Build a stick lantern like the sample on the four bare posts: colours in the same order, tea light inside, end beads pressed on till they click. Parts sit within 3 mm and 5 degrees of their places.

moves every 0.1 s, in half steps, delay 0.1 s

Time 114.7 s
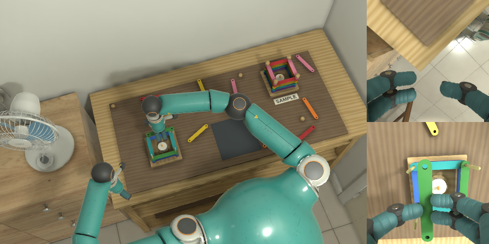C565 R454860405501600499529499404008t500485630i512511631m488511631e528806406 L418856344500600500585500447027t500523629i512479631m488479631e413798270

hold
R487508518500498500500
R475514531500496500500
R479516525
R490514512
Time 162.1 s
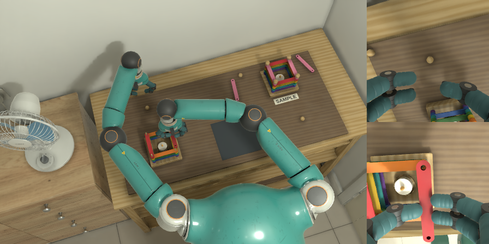C565 R466862403500600500596500528009t500485629i512511631m488511631e541808396 L433856450500600500600500499028t500523630i512479630m488478630e420809378

R498516500
R500520498
R500522498
R500526500
R500526500t500503499i500498499
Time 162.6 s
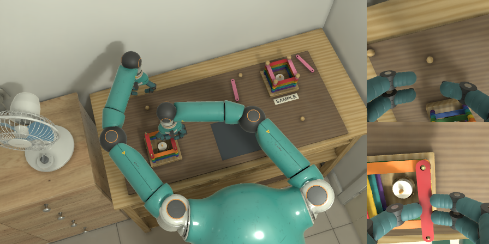C565 R466868403500600500596500528009t500485630i512511631m488511631e540811396 L433856450500600500600500499028t500523630i512479630m488478630e420809378

R500520500t500501500i500499500m500499500
Rt500499500i500501500m500501500
R500502500t500497500i500503500m500503500
Rt500496500i500504500m500504500
Rt500493500i500508500m500508500
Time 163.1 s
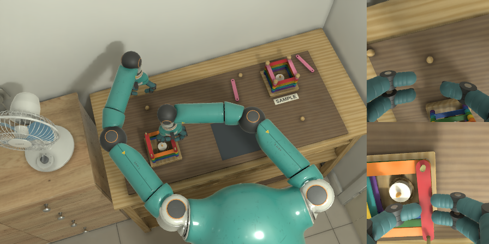C565 R466871403500600500596500528012t500483630i512512631m488512631e540813396 L433856450500600500600500499028t500523630i512479630m488478630e420809378

Ri500509500m500509500
Rt500496499m500507500
Rt500499499
hold
R500498502
R500486500
